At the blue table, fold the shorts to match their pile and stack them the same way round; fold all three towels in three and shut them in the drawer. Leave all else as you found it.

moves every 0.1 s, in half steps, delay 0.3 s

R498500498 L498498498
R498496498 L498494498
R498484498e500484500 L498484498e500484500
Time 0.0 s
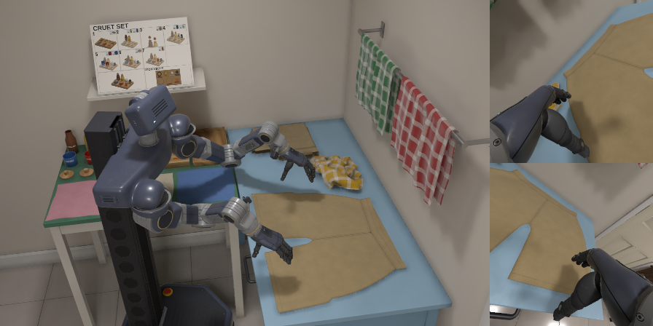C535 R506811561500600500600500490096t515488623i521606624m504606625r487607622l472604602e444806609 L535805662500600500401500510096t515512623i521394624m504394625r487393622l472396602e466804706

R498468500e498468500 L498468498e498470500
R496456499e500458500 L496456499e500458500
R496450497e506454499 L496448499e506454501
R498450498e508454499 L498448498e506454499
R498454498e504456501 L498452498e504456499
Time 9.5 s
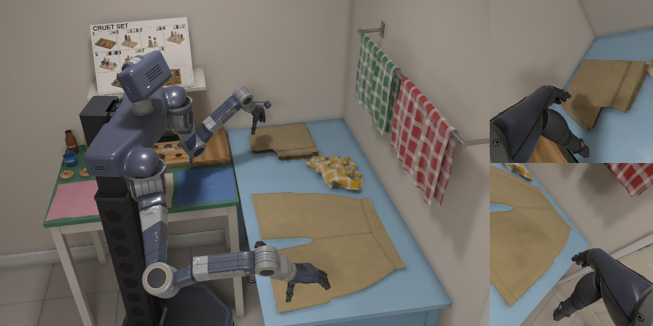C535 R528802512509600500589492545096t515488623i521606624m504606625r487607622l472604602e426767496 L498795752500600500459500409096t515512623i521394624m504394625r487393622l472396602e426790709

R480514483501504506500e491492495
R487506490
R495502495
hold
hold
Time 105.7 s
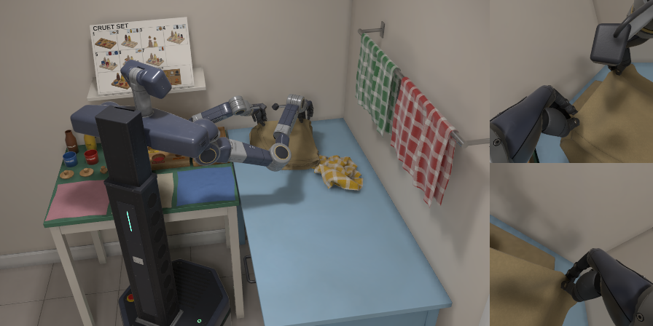C535 R551800774523595522515475596001t521535624i521552626m508550626r487547622l472549610e515782667 L504800768530594516467526409000t516463624i521446627m501450626r487453622l472451609e406788730

hold
R497502506502500498500 L495504507
R498508514 L494510515502500498500
R496514524502500498500 L492516525
R493518529504500499500 L491518531504500499500
R493520529 L491522533
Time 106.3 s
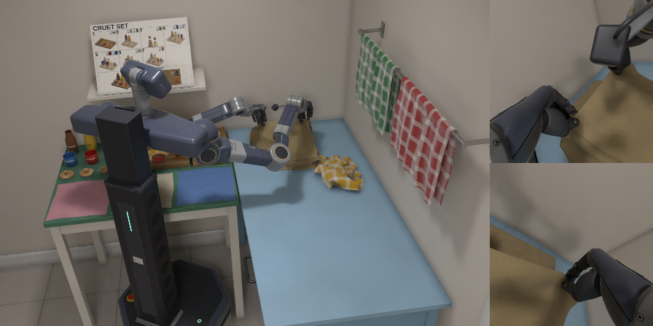C535 R551801776523595523515474595001t521535624i521552626m508550626r487547622l472549610e514783669 L504801770530594516467526409000t516463624i521446627m501450626r487453622l472451609e406789731

R495520530504500499500 L493522531504498499500
R495520532506500499500e490502523 L493522531
R493522531 L491522531504500499500
R493522529504502499500 L491522533
R493522529504502499500 L491524533504500499500
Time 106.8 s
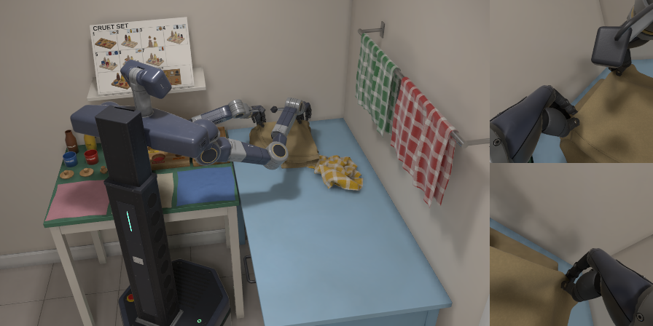C535 R550808785523594526514470594001t521535624i521552626m508550626r487547622l472549610e512784675 L503808779531593519467529410000t516463624i521446627m501450626r487453622l472451609e403791732

R493520529504500499500 L491524531505500497500
R493522529504500499500 L489524531
R493522529506500499500 L491522531504500499500
R493520531 L491522533504500499500
R493520531504500499500 L491520533505500497500
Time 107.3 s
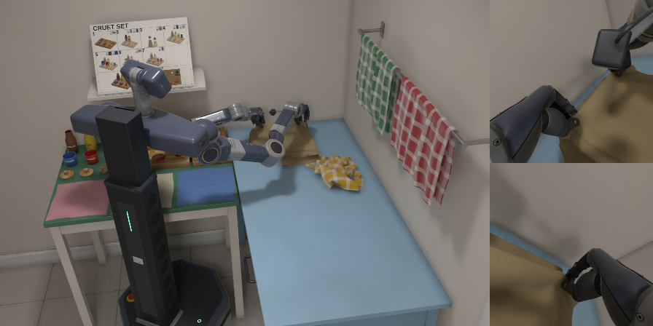C535 R549814793524593528515468594001t521535624i521552626m508550626r487547622l472549610e509785680 L502814787532592522467533411000t516463624i521446627m501450626r487453622l472451609e401792734

R493518531506500499500 L491518533505498497500
R494514523506500499500 L492516527504498499500
R496510515 L493510519504500499500
R497506508502502498500 L492506511
hold
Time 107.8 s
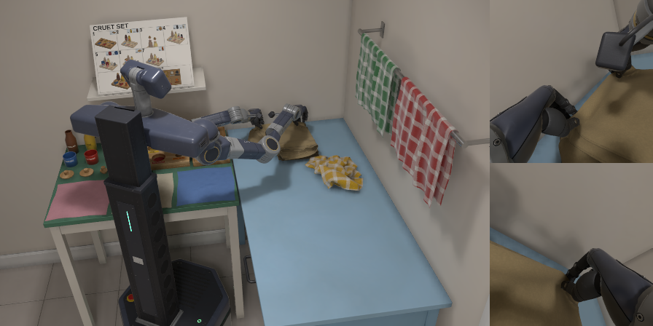C535 R548820801524592532514464592001t521535624i521552626m508551626r487547622l472549610e505786688 L501820795534591525468536412000t517462624i521445627m501450626r487453622l472451609e400792735

Li497528487
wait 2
R498502502t499536482i497477489m497488493r500501500 L495500503t503463481i496527488
R497500504t498524490i499486494m496496496r499508501l498507501 L495498503t501476489i498515494m502504497r499492501l498493502
R495498503t495500499i500508500m495513499r498522501l498517502 L495496505t498501498i499494499m502486500r499481501l497483502
R495496503t494481501i499521500m496525499r499527500l500529500 L495496505t497521500i499480499m501478500r500472500l500471500
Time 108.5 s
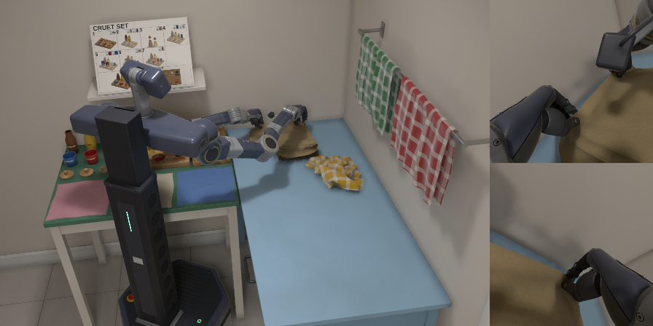C535 R548820803525591533515463592001t521535624i521552626m508551626r487547622l472549610e503786690 L501820797534590526468538413000t518462624i522445627m501450626r487453622l472451609e400792735

R496494501t495477501i498522500m498523500r501518499 L497494504t497526501i498478498m501479500r500481500
R496490499t497477500i498519499m500515500r502509499l502513498 L498490500t497525500i499480497m502485499r501491499
R496490497t498484498r501506499l501505499 L496490497t499516499i500492499m501491499r501494499l501495499
R496492497t499488499i500503499 L496494499t499511499i500499500m501496500
R496494499t499493499 L496496501i500502501r500496500
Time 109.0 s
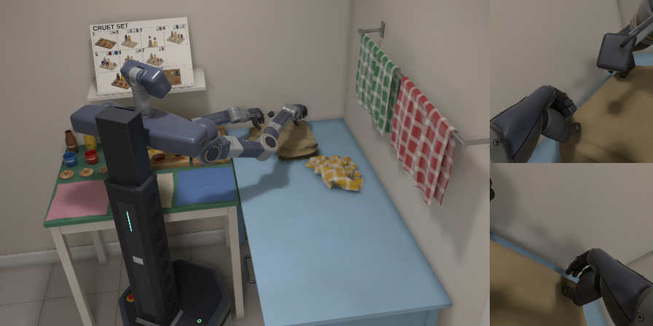C535 R547820804525591533515463592033t516523625i522570627m504573626r486573622l471576611e503785691 L501820799534590527469537413032t516476624i521428626m503430626r487428622l471424610e400792736

R496494501t500497500 L498494502t500503500
R496492501t501500500 L496494501t500499500i500501500
R496492501t501502501 L496492499t500498500
R496492499t501505501 L496492499t500497500
R496492499t500506501 L498492502t500495501
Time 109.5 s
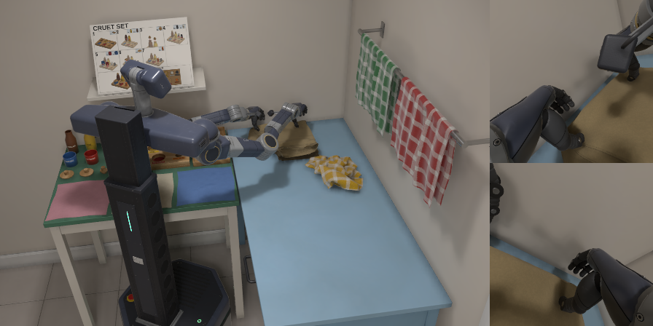C535 R547818805525591533515462592056t514508623i521579625m504578626r487578621l472581610e503784691 L501818799534590527468538413056t514492624i521421625m504422626r487422622l472420609e400791736

Rt500505501 Lt500495501
Rt500503500
hold
hold
hold
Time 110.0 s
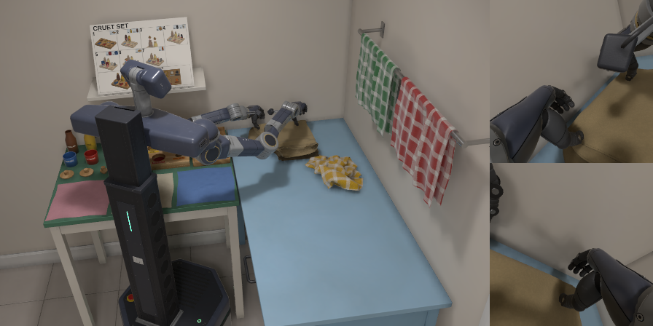C535 R547817805525591533515462591050t515514624i521579625m504578626r487578621l472581610e503783692 L501817799534590527468538413050t515487624i521422625m504422626r487421622l472420609e400790736

hold
R494496497 L494496499
Le497494508
L494498499
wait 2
R494476499 L498476498
R494452497 L496454497
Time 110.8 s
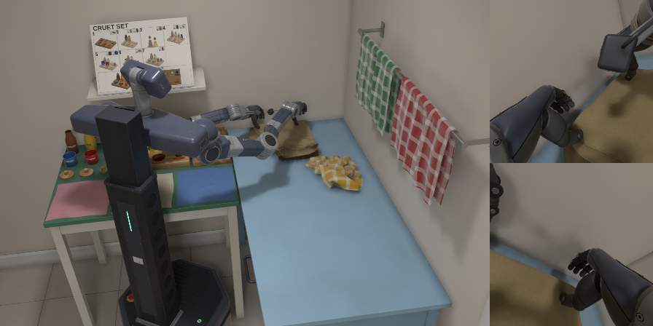C535 R547817805525591533515462592049t515515624i521579625m504578626r487578621l472581610e503784691 L500817800534590527468538413049t515485624i521422625m504422626r487421622l472420609e399790737

R497436493498502502500e512464502 L497440495498500502500
R500434486493506503500 L496440489495500505500
R507434469491510505500 L496442473493502507500
R512440447491512507500 L495450457493502509500
R520446426491512507500 L495456443492502511500
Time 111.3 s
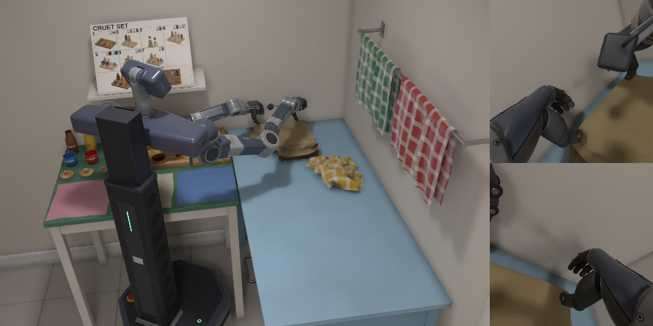C535 R547809805525591533516463592049t515515624i521579625m504578626r487578621l472581610e505780691 L500809799533591526468537413049t515485624i521422625m504422626r487421622l472420609e400788738

R523454415489514506500 L494462436490502511500
R524464411489514506500 L494468436491502509500
R522472412489512506500e524488447 L493476442491502509500
R521484416491514507500e520494449 L493482452493502509500
R520494422493514507500e516500452 L496486461495502509500
